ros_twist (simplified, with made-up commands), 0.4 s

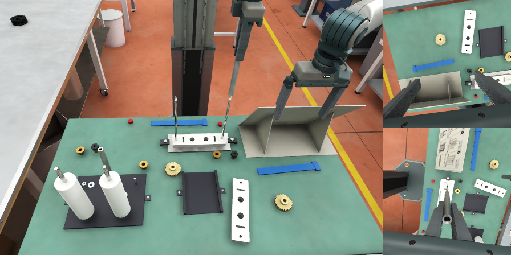R 446 96 1199, 0 0 -100, 100 0 0, 17. L 623 260 1108, 0 0 -100, 0 -100 0, 128. Base. Camera 1111 -111 1602, -67 7 -74, 7 100 4

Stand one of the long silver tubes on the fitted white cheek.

right_twist: {linear: {x: 0.002, y: -0.001, z: -0.030}, angular: {x: 0.00, y: 0.00, z: 0.00}}
right_gripper: {position: 0.000}
left_twist: {linear: {x: 0.000, y: 0.000, z: 0.000}, angular: {x: 0.00, y: 0.00, z: 0.00}}
left_gripper: {position: 0.128}
cmd_vel: {linear: {x: 0.000, y: 0.000}, angular: {z: 0.000}}
